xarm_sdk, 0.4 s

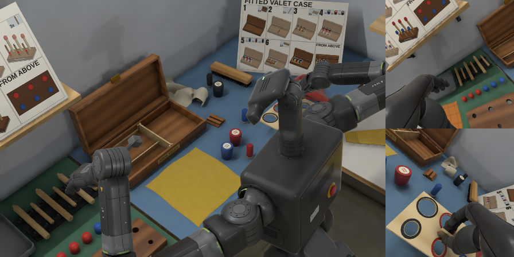R 252 -447 86, 0 0 -100, 100 -6 0, 0, tips 16 39 125, 23 54 125, 9 53 126, -10 42 56, -22 42 51. L 378 386 358, 0 0 -100, -100 0 0, 96, tips 15 12 123, 21 -106 124, 4 -106 125, -13 -107 122, -28 -104 102. Base. Camera -424 986 1496, 45 -57 -69, -81 -58 -5
right.set_servo_cartesian([252.5, -446.7, 86.3, 179.9, 0.1, 86.3])
right.set_gripper_position(2)
right.move_thumb(16.1, 38.5, 124.8)
right.move_index(23.5, 54.1, 124.9)
right.move_middle(9.1, 53.4, 126.2)
right.move_ring(-10.2, 42.4, 56.0)
right.move_little(-21.9, 41.9, 51.1)
left.set_servo_cartesian([378.1, 386.4, 357.5, 180.0, -0.1, -90.0])
left.set_gripper_position(850)
left.move_thumb(15.0, 12.0, 123.1)
left.move_index(21.1, -105.7, 124.2)
left.move_middle(4.0, -106.2, 125.3)
left.move_ring(-12.6, -106.9, 121.5)
left.move_little(-28.2, -104.4, 102.2)
base.move(0.0, 0.0, 0.0)

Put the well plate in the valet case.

right.set_servo_cartesian([252.3, -447.0, 96.5, 179.9, 0.0, 86.3])
right.set_gripper_position(0)
right.move_thumb(18.1, 65.4, 113.5)
right.move_index(20.9, 42.9, 120.2)
right.move_middle(5.3, 39.2, 119.1)
right.move_ring(-10.5, 42.7, 55.6)
right.move_little(-21.3, 41.2, 50.9)
left.set_servo_cartesian([378.2, 386.2, 357.6, 179.9, -0.1, -90.0])
base.move(0.0, 0.1, 0.0)
